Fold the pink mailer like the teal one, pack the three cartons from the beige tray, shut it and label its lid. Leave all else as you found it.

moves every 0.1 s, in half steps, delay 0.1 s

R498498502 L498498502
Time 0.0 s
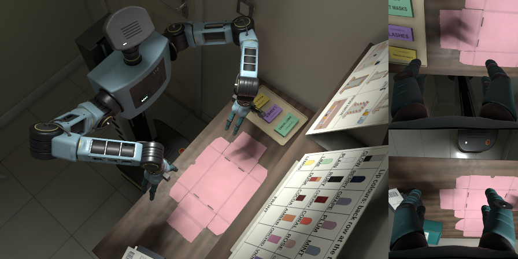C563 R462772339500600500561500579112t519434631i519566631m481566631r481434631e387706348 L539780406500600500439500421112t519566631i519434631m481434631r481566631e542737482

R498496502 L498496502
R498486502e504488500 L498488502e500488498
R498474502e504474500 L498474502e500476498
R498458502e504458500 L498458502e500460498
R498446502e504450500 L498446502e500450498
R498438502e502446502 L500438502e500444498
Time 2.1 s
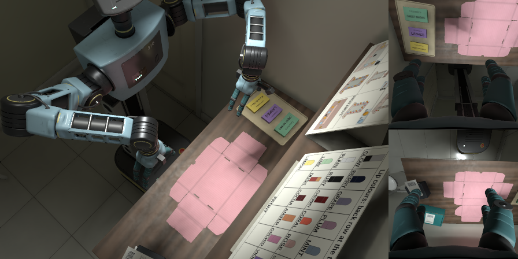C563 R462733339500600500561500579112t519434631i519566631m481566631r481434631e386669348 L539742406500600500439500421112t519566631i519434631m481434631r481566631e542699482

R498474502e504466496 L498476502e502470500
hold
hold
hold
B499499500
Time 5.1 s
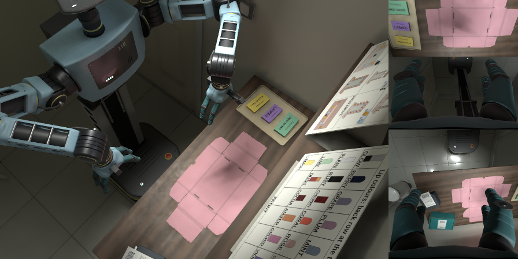C563 R436729333512598515570481568112t519434631i519566631m481566631r481434631e355666342 L514737394500600500435500424112t519566631i519434631m481434631r481566631e521693470

R542480501578546433500e440578474
R555466484591558422500e434598474
R561452456602570413500e436620474
R560448418614582410500e442642476 L500500502
R554462376624592413500e454664479
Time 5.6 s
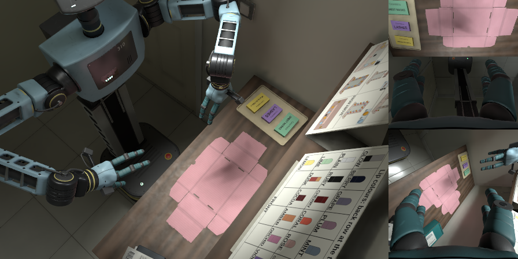C563 R449721328572549549556417502112t519434631i519566631m481566631r481434631e341687337 L514737394500600500435500424112t519566631i519434631m481434631r481566631e521693470

R543502343635600423500
R538564327646600438500e499686490
R545640337657596457500e526694498
R566706381667582478500e554690504
R594744445668560500500e579662507
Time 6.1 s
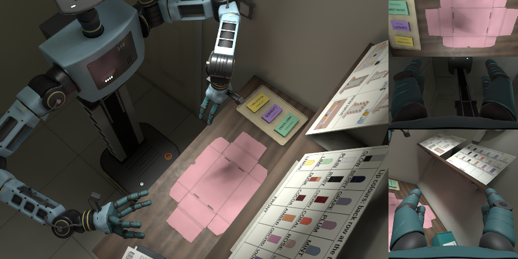C563 R459734293598482494488464407112t519434631i519566631m481566631r481434631e342725335 L514737394500600500435500424112t519566631i519434631m481434631r481566631e521694470

R615738508663534515500e592620502
R622696554652514524500e596574491
R613642574638502529500e591530480
R596592578622494532500e580494470
R573556573608490531500e570474467
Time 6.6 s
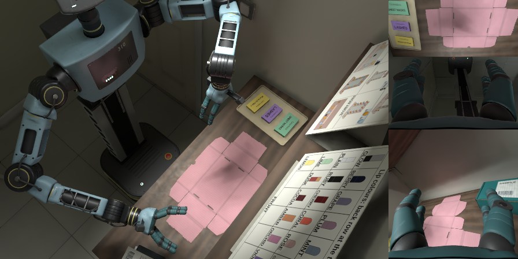C563 R483775300596518478472561426112t519434631i519566631m481566631r481434631e360741333 L514737394500600500435500424112t519566631i519434631m481434631r481566631e521693470

R553532567594490530500e562462468
R536516562582490528500e552456470
R526504556570492525500e544456475
R517498547558494522500e537462479
R511492539545494517500e527470486
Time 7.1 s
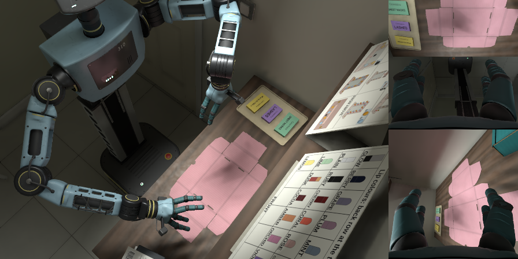C563 R491780312591541501461586467112t519434631i519566631m481566631r481434631e369734328 L514737394500600500435500424112t519566631i519434631m481434631r481566631e521693470

R506492528533496514500e521478491
R503492518521498509500e516486495
R501496510e510492497
hold
hold
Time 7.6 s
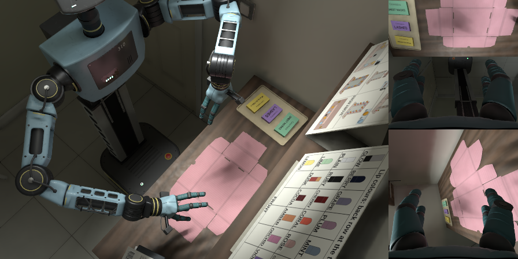C563 R493779317588547511455588483112t519434631i519566631m481566631r481434631e373729326 L514737394500600500435500424112t519566631i519434631m481434631r481566631e521693470

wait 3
R498496504
hold
R498496504
hold
hold
L498500502
L492506495496500506500
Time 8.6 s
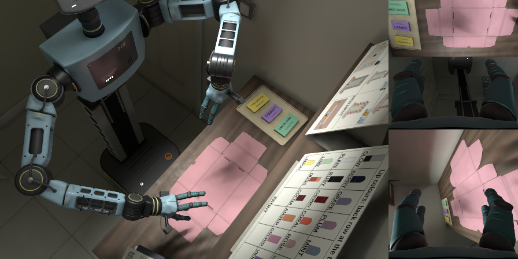C563 R493779317588547511455588483112t519434631i519566631m481566631r481434631e373728326 L514737394500600500435500424112t519566631i519434631m481434631r481566631e521693470

L479516483493502515500
L462528469486502525500e501516490
L445536452478502536500e503526488
L427542437473498548500e503534486
L412544422466494560500e503544484
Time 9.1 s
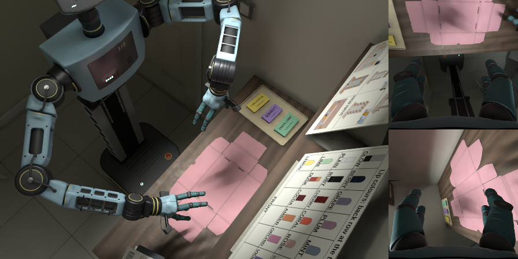C563 R493779317587547511455588483112t519434631i519566631m481566631r481434631e373728326 L507742388485598492435484426112t519566631i519434631m481434631r481566631e521696469

L405540408459486571500e503556484
L406532392453474579500e503568484
L416522382452460586500e501572484
L441516372452444590500e495582484
L477518367456426589500e491592489
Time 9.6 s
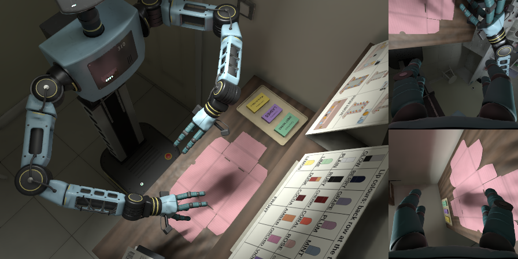C563 R493779317588547511455588483112t519434631i519566631m481566631r481434631e373728326 L487749365442571459469435431112t519566631i519434631m481434631r481566631e521707465

L521530368462408587500e487594491
L570564383474390582500e482600495
L590580408489388573500e479586493
L574566435504404562500e483552485
L543548455516424551500e488514475
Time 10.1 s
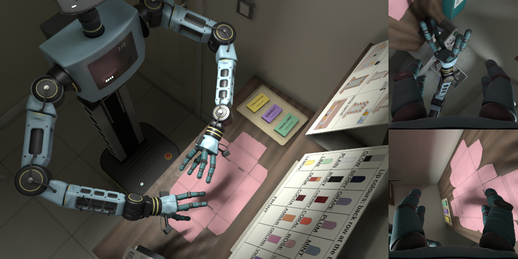C563 R493779317587547511455588483112t519434631i519566631m481566631r481434631e373728326 L496757338460525412554429456112t519566631i519434631m481434631r481566631e519725462

L516544471527438542500e492488468
L505564490541446537500e494478464
L499590512554452532500e494474464
L500606532564454530500e491476463
L545608539573434535500e487480461
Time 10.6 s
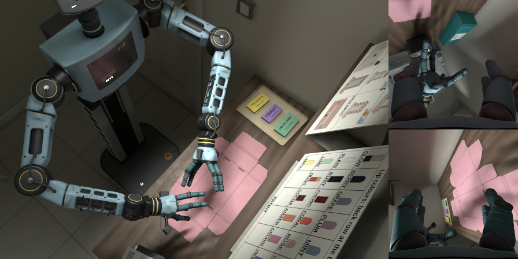C563 R492779317588547511455588483112t519434631i519566631m481566631r481434631e373728326 L500774335493545411589462474112t519566631i519434631m481434631r481566631e516725455

L591602546577410545500e481488453
L610590561580392551500e477496451
L590576578578392553500
L560560590572398551500
L532546592565406548500
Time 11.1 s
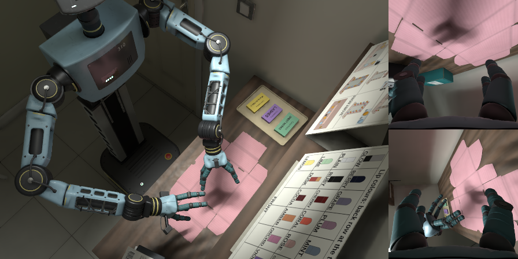C563 R493779317587547511455588483112t519434631i519566631m481566631r481434631e373728326 L517793346517584449597495524112t519566631i519434631m481434631r481566631e513723449

L512534587557418542500
L497524578549432537500
L489514567540446531500
L485506551532460524500
L489502537523472516500
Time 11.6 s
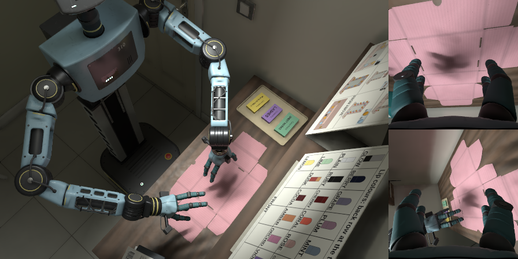C563 R492779317588547511455588483112t519434631i519566631m481566631r481434631e373728326 L518800364506600492571502570112t519566631i519434631m481434631r481566631e510725443

L493500521513484509500
hold
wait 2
L500498504500500500500
hold
R498516504t500512500i500488500m500488500r500512500 L500516504
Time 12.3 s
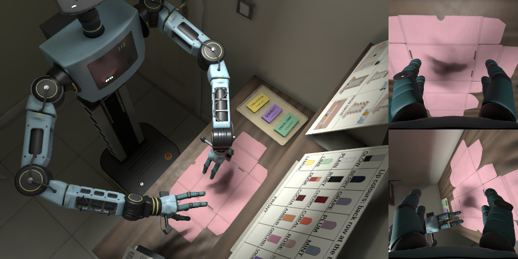C563 R492779317588547511455588483112t519434631i519566631m481566631r481434631e373728326 L517800367500600500564500577112t519566631i519434631m481434631r481566631e508726442

R498548504 L498546504
R498580502t500511500i500489500m500489500r500511500 L498582502
R498598502t500506500i500493500m500493500r500507500 L498610502
R498586502t500506500i500490501m500490501r500510501 L496612502
R496554504t500503500i500497500m500497500r500503500 L496592504
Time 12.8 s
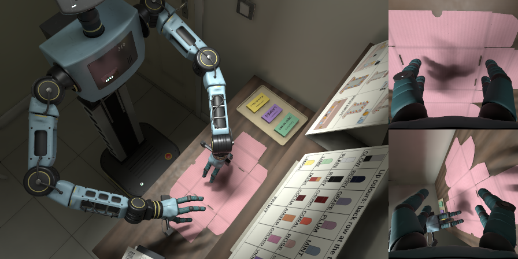C563 R492792317587547512455588483088t519449631i519552632m481552632r481448632e375736329 L517814367500600500564500577112t519566631i519434631m481434631r481566631e504732439

Rt500501500 L498562504
Rt500510500i500485500m500485500r500514500 L498538504
Rt500501499i500499499m500499499r500501499 L498522504
R500498502t500508500i500488500m500488500r500512500
Rt500496500i500506499m500506499r500494499
